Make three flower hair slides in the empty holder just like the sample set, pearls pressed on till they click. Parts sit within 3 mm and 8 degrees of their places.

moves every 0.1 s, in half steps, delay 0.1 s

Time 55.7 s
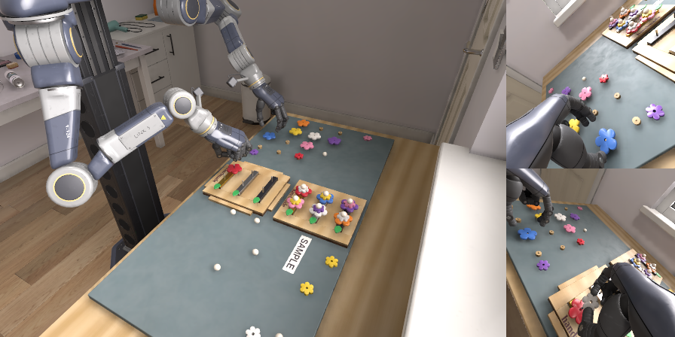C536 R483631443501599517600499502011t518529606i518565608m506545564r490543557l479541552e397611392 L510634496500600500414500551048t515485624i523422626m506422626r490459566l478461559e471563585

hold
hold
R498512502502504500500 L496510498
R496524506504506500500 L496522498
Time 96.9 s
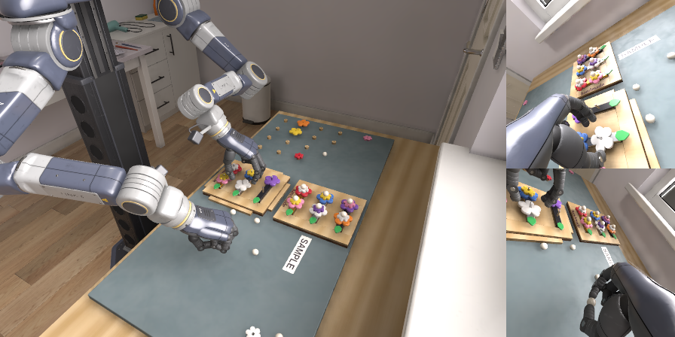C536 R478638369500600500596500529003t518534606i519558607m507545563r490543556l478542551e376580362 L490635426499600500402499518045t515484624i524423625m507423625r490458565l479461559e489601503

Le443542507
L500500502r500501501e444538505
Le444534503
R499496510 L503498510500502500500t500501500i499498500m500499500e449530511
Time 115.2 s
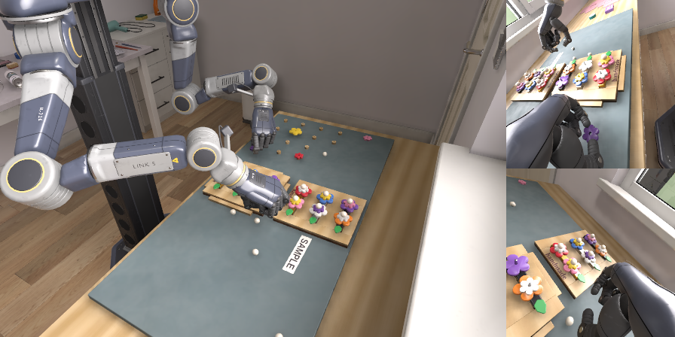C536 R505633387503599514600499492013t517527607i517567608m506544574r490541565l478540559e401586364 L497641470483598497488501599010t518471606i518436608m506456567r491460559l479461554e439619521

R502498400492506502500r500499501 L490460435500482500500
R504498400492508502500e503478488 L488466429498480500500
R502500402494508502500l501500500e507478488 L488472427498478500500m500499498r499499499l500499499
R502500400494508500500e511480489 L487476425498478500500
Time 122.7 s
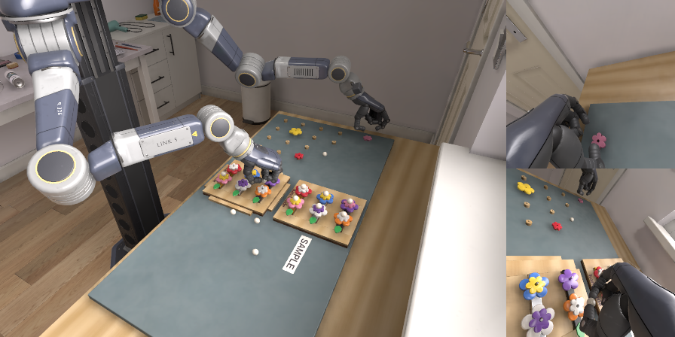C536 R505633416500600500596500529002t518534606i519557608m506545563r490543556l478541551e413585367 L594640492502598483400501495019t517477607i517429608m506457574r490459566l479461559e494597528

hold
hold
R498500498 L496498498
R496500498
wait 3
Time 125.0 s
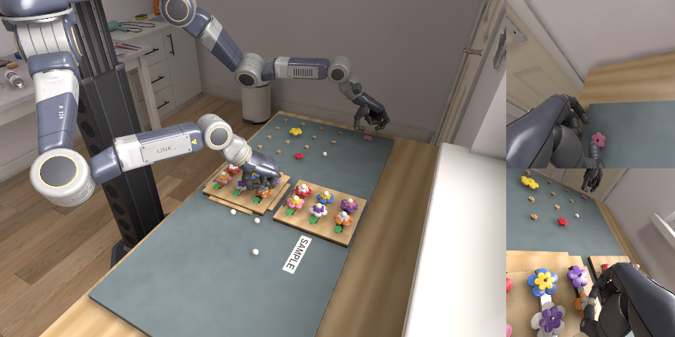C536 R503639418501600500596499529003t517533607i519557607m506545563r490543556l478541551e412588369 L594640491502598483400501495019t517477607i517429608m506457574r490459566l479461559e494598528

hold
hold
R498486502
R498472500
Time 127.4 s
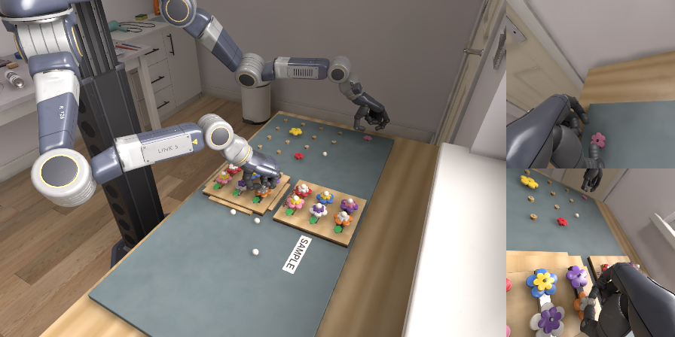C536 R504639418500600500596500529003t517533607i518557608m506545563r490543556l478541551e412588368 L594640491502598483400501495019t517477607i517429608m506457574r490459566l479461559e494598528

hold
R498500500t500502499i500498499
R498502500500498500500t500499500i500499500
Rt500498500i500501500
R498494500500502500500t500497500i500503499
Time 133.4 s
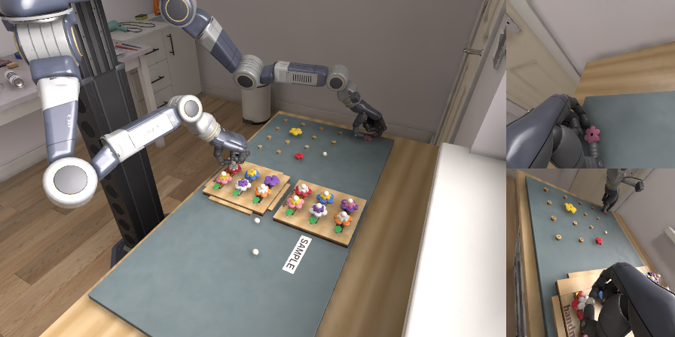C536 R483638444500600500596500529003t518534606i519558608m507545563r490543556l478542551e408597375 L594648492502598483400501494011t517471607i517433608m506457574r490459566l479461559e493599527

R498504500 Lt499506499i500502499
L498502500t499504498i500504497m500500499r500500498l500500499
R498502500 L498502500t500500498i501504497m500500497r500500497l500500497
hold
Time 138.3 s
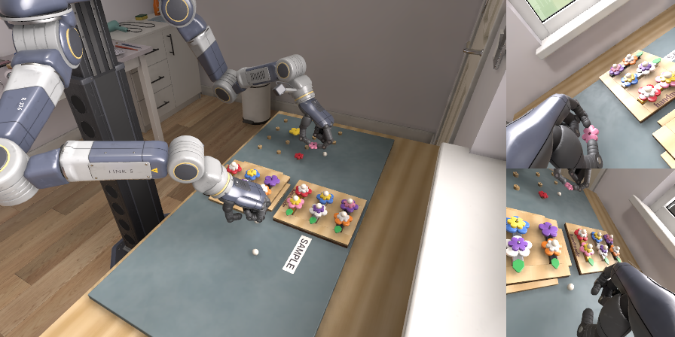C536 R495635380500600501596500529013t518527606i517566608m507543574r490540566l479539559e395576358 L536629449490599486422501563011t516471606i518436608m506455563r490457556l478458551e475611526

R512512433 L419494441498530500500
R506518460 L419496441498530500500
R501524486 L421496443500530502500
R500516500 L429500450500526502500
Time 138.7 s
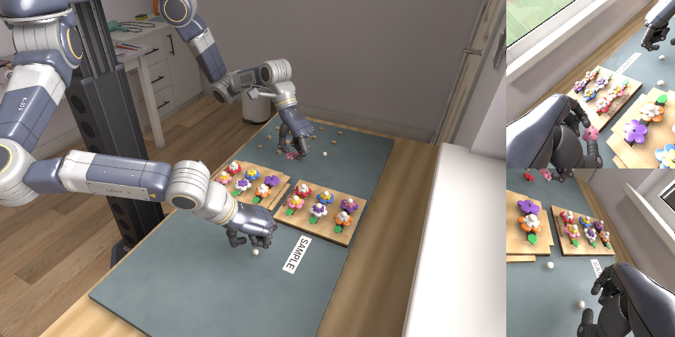C536 R497639370500600501596500529013t518527606i517566608m507543574r490540566l479539559e396578359 L519628435487599489439501579011t516471606i518436608m506455563r490457556l478458551e474612522

L442504460500520500500e509496491
L463514476500512500500
L487520491498506500500
L496514500
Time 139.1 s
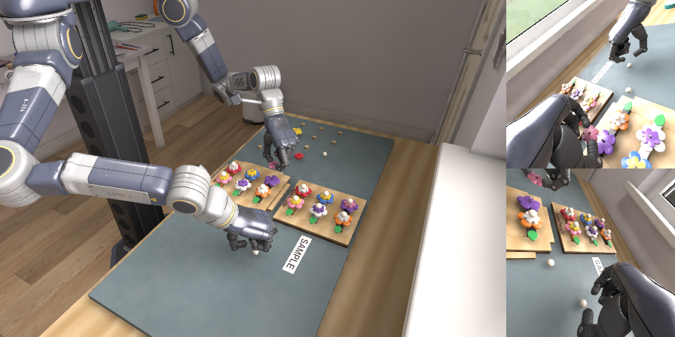C536 R497640370500600500596500529013t518527606i517566608m507543574r490540566l479539559e397578359 L510631429486599490447501585011t516471606i518436608m506455563r490457556l478458551e474612521

hold
hold
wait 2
L502500504
R500498502
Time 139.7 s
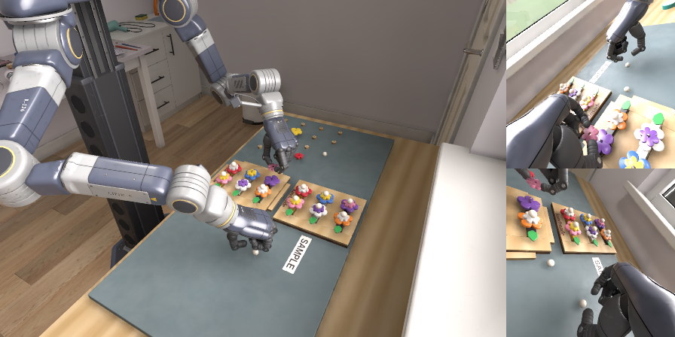C536 R497640370500600500596500529013t518527606i517566608m507543574r490540566l479539559e397578359 L510631429486598490447501585011t516471606i518436608m506455563r490457556l478458551e473612522

hold
L500498502
hold
hold
R502508502 L494512502498494500500
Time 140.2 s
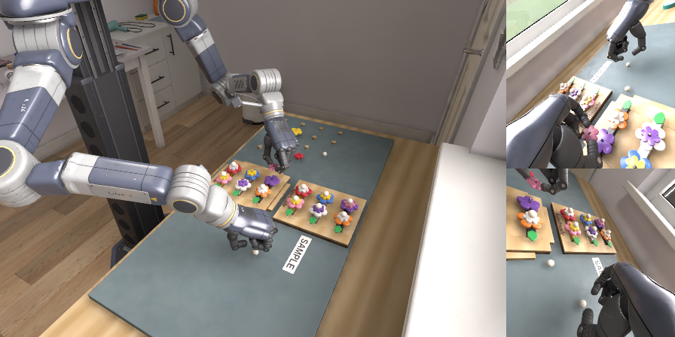C536 R498640370500600500596500529013t518527606i517566608m507543574r490540566l479539559e397578359 L511631429486598490447501585011t516471606i518436608m506455563r490457556l478458551e473612522

R504520502 L490524499496488500500
R502530502 L492528500
R500532500t500504500i501496500e508512506 L496524502
R500528502t500505500i501495500e506508504 L500516502
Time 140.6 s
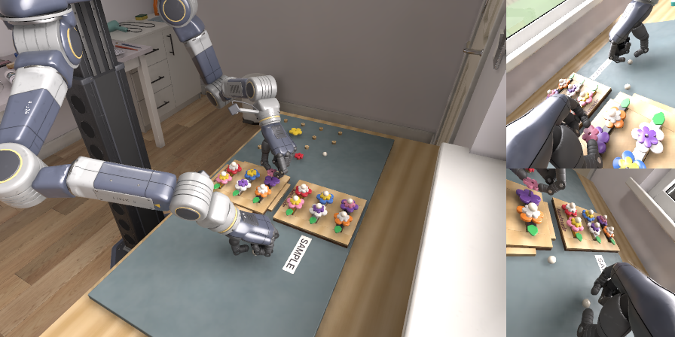C536 R498646370500600500596500529012t518528606i517566608m507543574r490540566l479539559e398581361 L509637429487598487443503582011t516471606i518436608m506455563r490457556l478458551e468614522

R500520502i501495500 L500510502
R498510502i500495500 L498508502
R498502502i500495500 L498506502
Rt499501500i500495500
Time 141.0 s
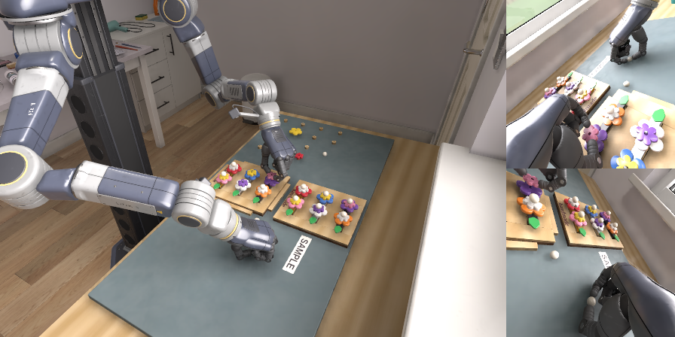C536 R499648370500600500596500529004t518532606i518560608m507543574r490540566l479539559e398582361 L509639429486598487443503582011t516471606i518436608m506455563r490457556l478458551e467615522

Rt500503500 L500500502
Rt500499500i500499500
Rt501502499i501497499m500500498r500500499l500501499
Rt501503498i501496498m500500497r500500497l501500497 Lt500498499i501506497
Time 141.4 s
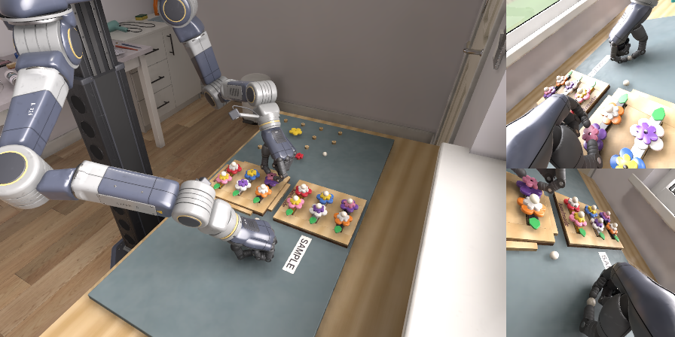C536 R499648370500600500596500529004t518532606i518559608m507543574r490540566l479539559e398582361 L509639429487598487443503582011t516471606i518436608m506455563r490457556l478458551e467615522

Rm500500497l501501497 L500504502
R498500502t500504499i500495498m500500497r500500497 L500508502
R498490502m500500497r500500497l501500498 L498508502
R498478504m500500497l500500498 L498506502t500498499i501504498
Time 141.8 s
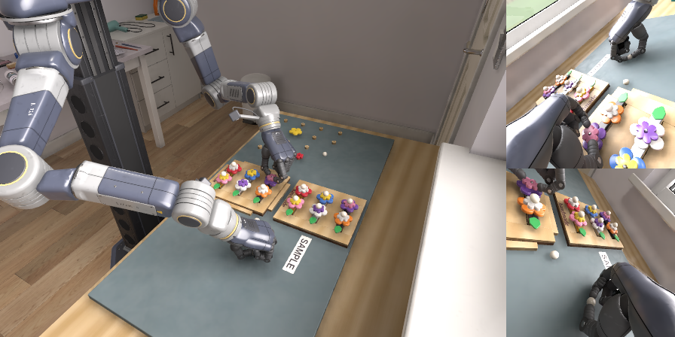C536 R498648370500600500596500529002t518534606i518558607m507543570r490540562l479540556e398581361 L509641429487598487443503582011t517472607i518436608m506455563r490457556l478458551e466615522

R497464512m500500497r500500497l500500498 L498504502500498500500t500499499i500502499
R496458526i501496498m500500497r500500497l500500498 Lt500501500i500499500
R497460544 L498498502t500503500i500498500
R498464560m500500497r500501498l500501498e502482492 L500494502t500504500i500496500
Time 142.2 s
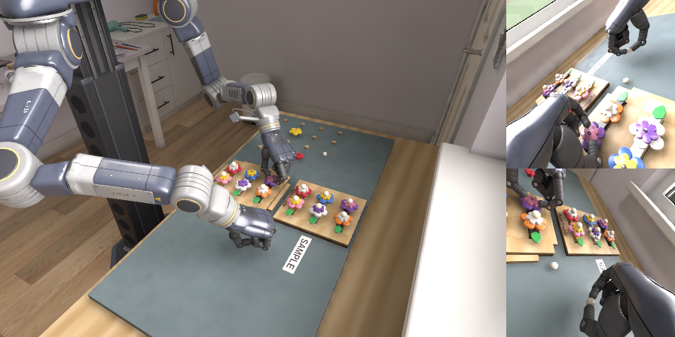C536 R498640376500600500596500529002t518533606i519558607m507543566r490540559l479540553e397578359 L509641429487598487442503582013t517473607i518435608m506455563r490457556l478458551e465615522

R498468570e508484492 L500482502500502500500t499504500i499495500m500500501
R497472576e512492497 L504470506t500499500i500499500m500501505r500500503l500500503
R497478580t500504498m500501498r499501499l500501499e516500501 L525472524502506498500i500501500m500502507r500500504l501502505
R497480580e520504503 L546480541504510496500m500502508r500501504l501503506
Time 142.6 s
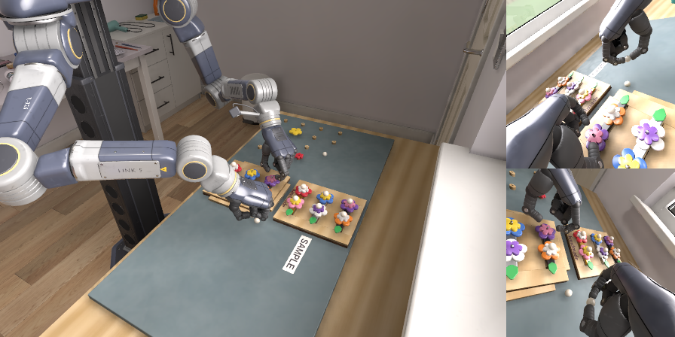C536 R498634391500600500596500529002t518534606i519558607m507544564r490541558l479541552e399576358 L512636431487598488444502583015t517474607i517432608m506456567r490457559l478458553e468614523

R497484582e524506505 L563488554504512494500m500500506r500504505l500501503
R497486580m500501499r500501499 L570492562504514492500m500500504r500503504l500500502
R497486580 L572494566504516492500r500502503l500500502
R497488580 L572496566504516492500m500500502r500500502
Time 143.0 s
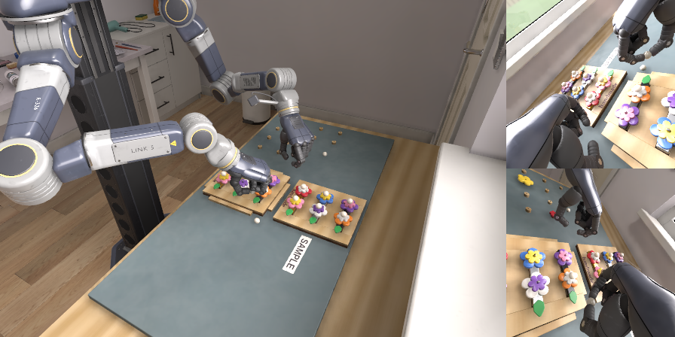C536 R497631409500600500596500529003t517534606i519558607m507545562r490542557l478541551e405578360 L527635444491599493453502588013t517473607i517433608m506457573r490461564l478460557e474611527

R497490580 L572498564506514492500r500500502
R497492580 L572500564506514492500l501500501e541474525
R497494576 L572502562504516492500r500499501
R496498570e541514523 L570504562504514492500
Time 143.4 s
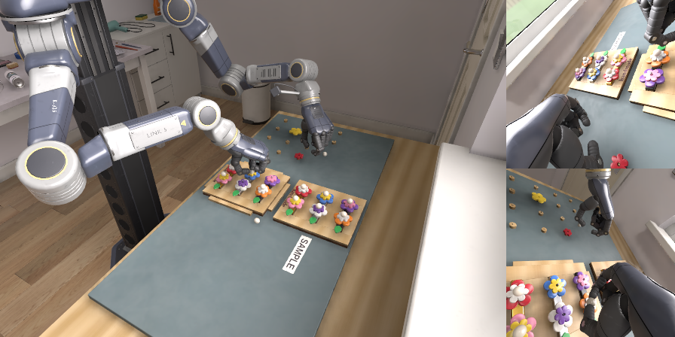C536 R497629426500600500596500529003t517534606i519558607m507545562r490542556l478541551e414583365 L543635458496600498464501593013t517473607i517433608m506457574r490460566l479460559e482606532

R496504558e533512520 L559508554502512494500l500501501
R495510542e523512519 L547510543502510494500
R497514524e509510513 L527516524502506496500
R498516506t501504498i500496499r500501499e502508506 L508522508
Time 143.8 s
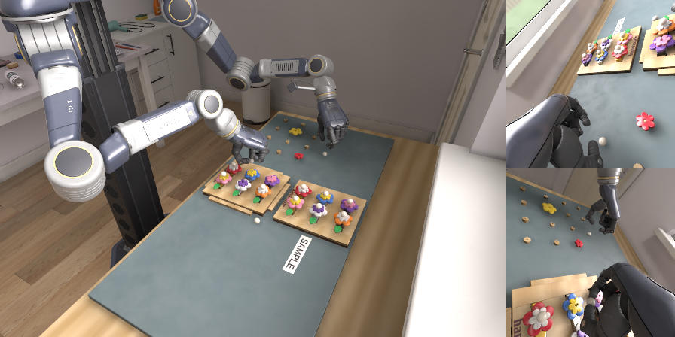C536 R496631436500600500596500529003t517534606i519558607m507545562r490542556l478541551e419585369 L554638468499600500471500596013t517473607i517433608m506457574r490460566l478461560e486602534

R498512500e498506502 L498516502
Re498502500 L498504500
hold
hold
hold
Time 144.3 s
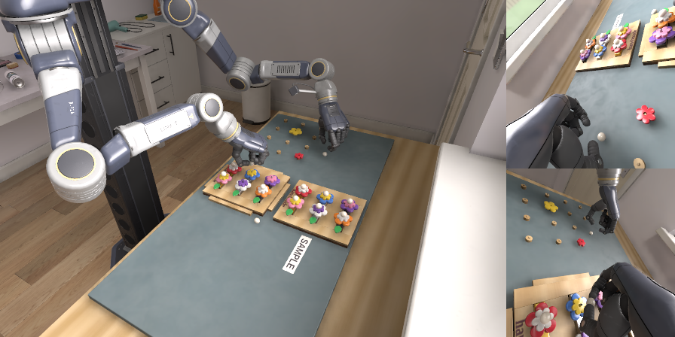C536 R496633436500600500596500529003t518534606i518558608m507545562r490543556l478541551e418586369 L554640468500600500471500596013t517473607i517433608m506457574r490460566l478461560e486603534

hold
hold
R498498498 L496498498
hold
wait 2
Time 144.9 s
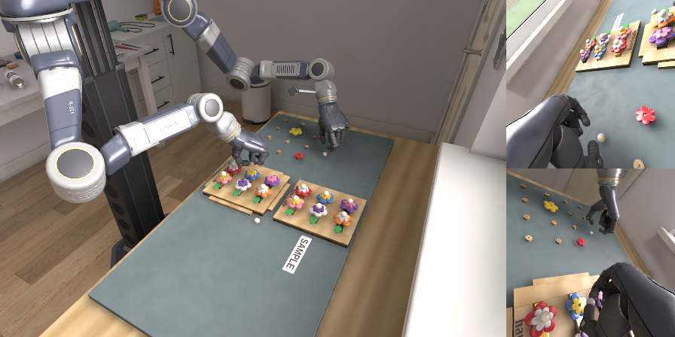C536 R496633435500600500596500529003t518534606i518558608m507545562r490543556l478541551e418586369 L554640468500600500471500596013t517473607i517433608m506457574r490460566l478461560e486603534

R498510504
R498520506
R498520506
R500516502
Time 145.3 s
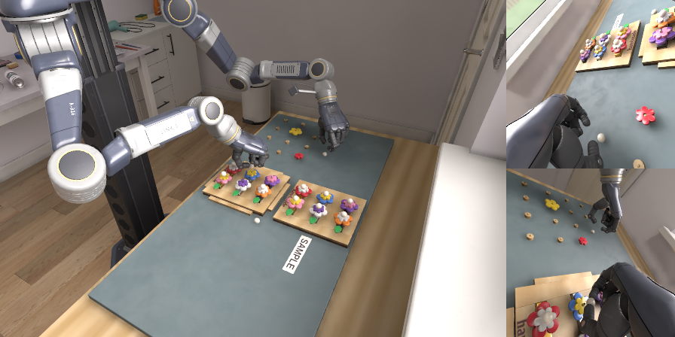C536 R496636436500600500596500529003t518534606i518558608m507545562r490543556l478541551e418587370 L554640468500600500471500596013t517473607i517433608m506457574r490460566l478461560e486603534

R500512500
R498508500
R498506500
R498504500
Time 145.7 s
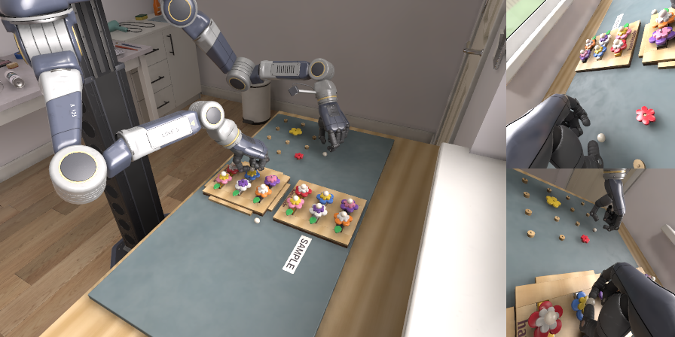C536 R497638436500600500596500529003t518534606i518558608m507545562r490543556l478541551e417588371 L554640468500600500471500596013t517473607i517433608m506457574r490460566l478461560e486603534

R498502500
hold
hold
R498500500t500503498i500497498
R498502500t500501499i500499499
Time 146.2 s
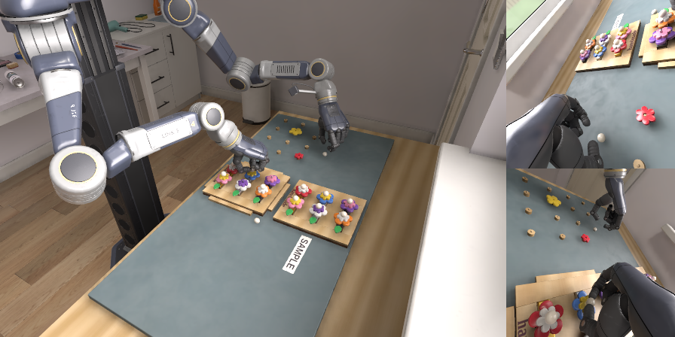C536 R497639436500600500596500529003t518534606i518558608m507545562r490543556l478541551e417589371 L554640468500600500471500596013t517473607i517433608m506457574r490460566l478461560e486603534

Rt500499500i500501500
R498496500t500497500i500502500
R498480498500502500500t500496500i500503500
R499468490500506500500t500495502i499504500
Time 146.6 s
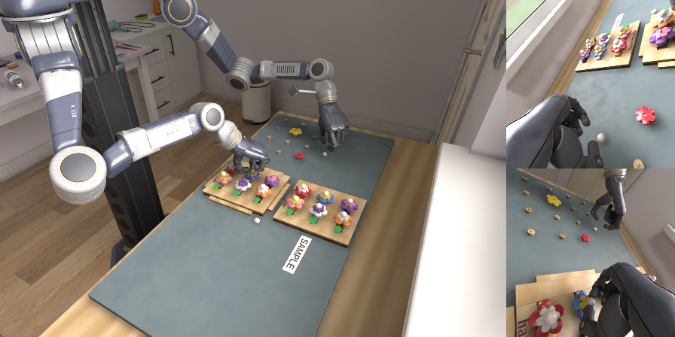C536 R497637436500600500596500529006t518531606i518560608m507545562r490543556l478541551e417588371 L554640468500600500471500596013t517473607i517433608m506457574r490460566l478461560e486603534

R498474462500520500500t500497500i499505500m500499505r500498504l500500503e489492489
R500484432500538500500i499505500m500498507r500499504l500499503e471502490
R501492410500550500500t500499499m500499508r500498507l501498506e462512496
R500498400500556500500t499499500m499500506e462516500
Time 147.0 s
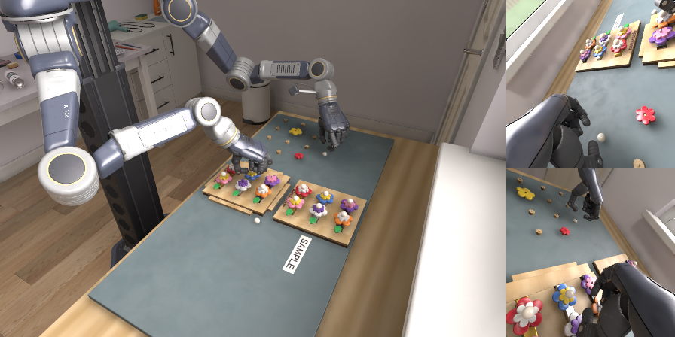C536 R497633423500600501600500504012t518528606i517566608m507543569r490541560l478540555e412589369 L554640468500600500471500596013t517473607i517433608m506457574r490460566l478461560e486603534

R502504396498558500500m499500505r500500504l500500503e466516502
R502508400498556500500i500500499r500500502l500500502e476514507
R501510412498548500500m500500502r500500502l500500502e484512507
R500516428498540500500e490512507
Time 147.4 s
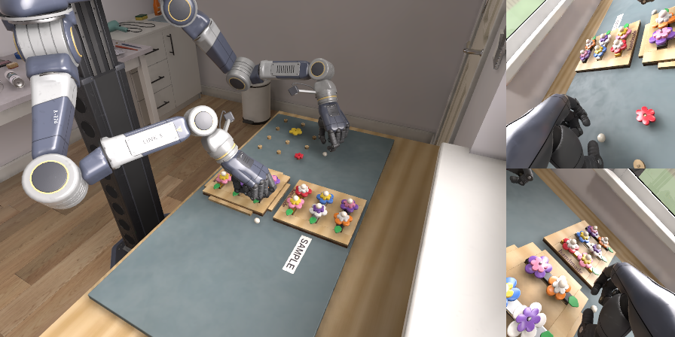C536 R498635401500600500593500463013t517527606i517567608m506543573r490541564l478540558e405592370 L554640468500600500471500596013t517473607i517433608m506457574r490460566l478461560e486603534

R501522456498524500500r500500502e494510506
R499524484500510500500
R498516498
hold
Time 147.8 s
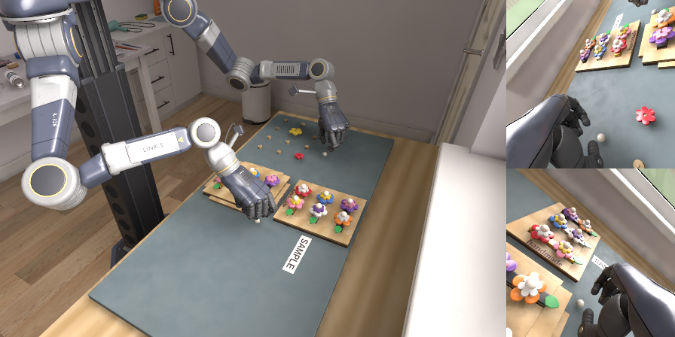C536 R498640395500600500588500453013t517527606i517567607m506543574r490541566l478539559e404594371 L554640468500600500471500596013t517473607i517433608m506457574r490460566l478461560e486603534

hold
R502508502
R504520500
R502530500
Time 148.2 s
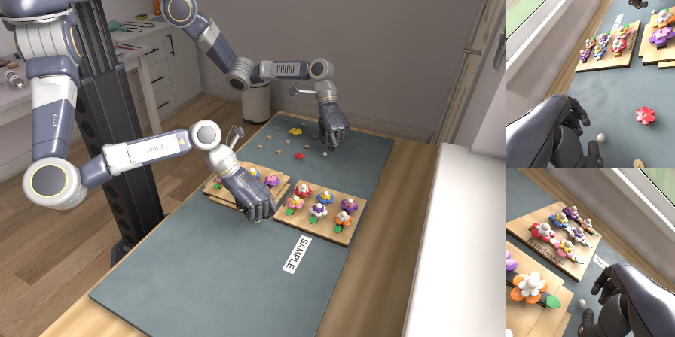C536 R499642395500600500588500453013t517527606i517567607m506543574r490541566l479540559e404595372 L554640468500600500471500596013t517473607i517433608m506457574r490460566l478461560e486603534

R500534502t500504500i500496500
R498528502t501505500i501495500
R498518500
R498510500t500503500i500495500
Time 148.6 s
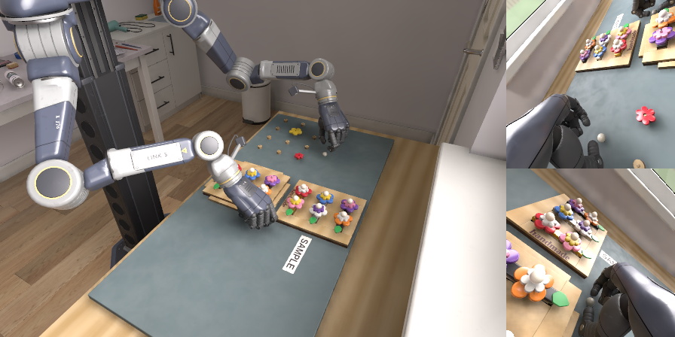C536 R499648395500600500588500453007t518531607i518562608m506543574r490541566l478540559e404597374 L554640468500600500471500596013t517473607i517433608m506457574r490460566l478461560e486603534

Ri500495500
hold
Rt500502500i501495500
Rt500499500i500499500
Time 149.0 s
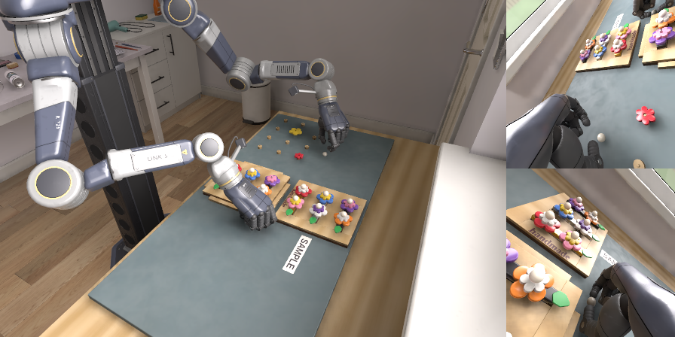C536 R499648395500600500588500453004t517533607i518560608m506543574r490541566l479540559e403597374 L554640468500600500471500596013t517473607i517433608m506457574r490460566l478461560e486603534

R496500502t500501499i500498499m500500499r500500499
R496486504t501503498i501496498m500500497r500500497l500500497e504492492
R496468506500496500500t501504498l501500497e507486486
R493450522500484500500t501504498i501495498m500500497r500500497e503480480
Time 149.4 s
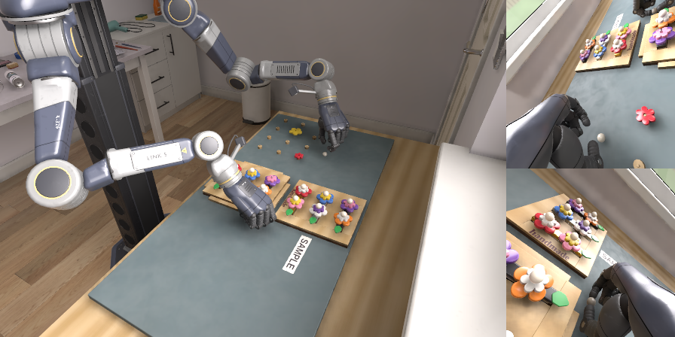C536 R499645396500600500589500454002t518533606i519558607m506543571r490541564l479540557e404595372 L554640468500600500471500596013t517473607i517433608m506457574r490460566l478461560e486603534

R488440539500470500500t500504498m500500497r500500497l501501498e501474476
R480446559500454500500m500500497r500500497l501500498e500468474
R478456573500444500500m500500497r500500497l500500498e500466474
R477466577500440500500m500500497r500500497l500500498e506466474
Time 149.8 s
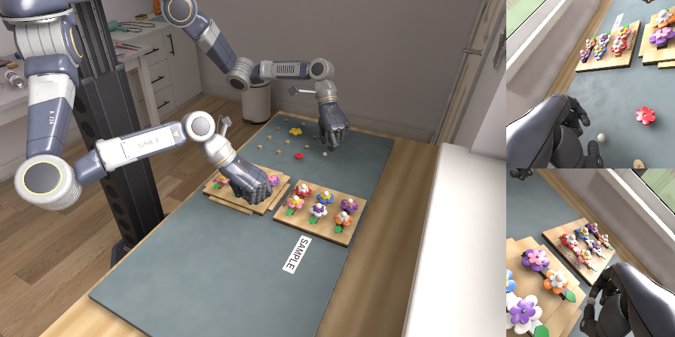C536 R495634407500600500599500484002t518534606i519558607m506544568r490540561l479540555e404589367 L554640468500600500471500596013t517473607i517433608m506457574r490460566l478461560e486603534

R477474575500440500500e511466477
R478484567500446500500m500500497r500501497l500501498e513470483
R483492555502458500500e515478489 L498498500
R488508535502474500500e508490494
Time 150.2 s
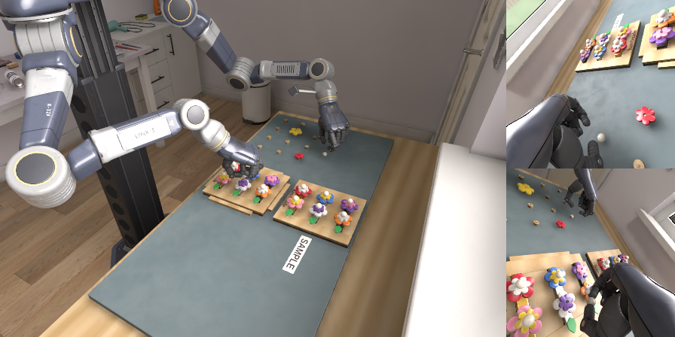C536 R491630422500600500597500524002t518534606i519558607m506544564r490541558l479541552e407583363 L554640468500600500471500596013t517473607i517433608m506457574r490460566l478461560e486603534

R493518516502488500500m500501498r499501499l500501499
R498514504
R498506500500500500500
R498500500m500501500r500501499l500500499
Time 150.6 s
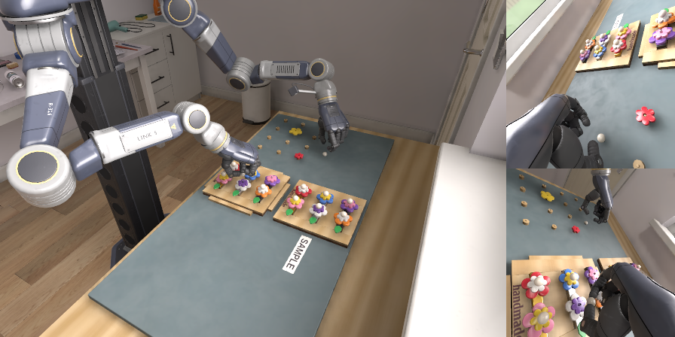C536 R490633424500600500596500529002t518534606i519558607m506545563r490542557l478542551e407583363 L554640468500600500471500596013t517473607i517433608m506457574r490460566l478461560e486603534

hold
hold
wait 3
R496510504 L498510502
R496520508 L498520502
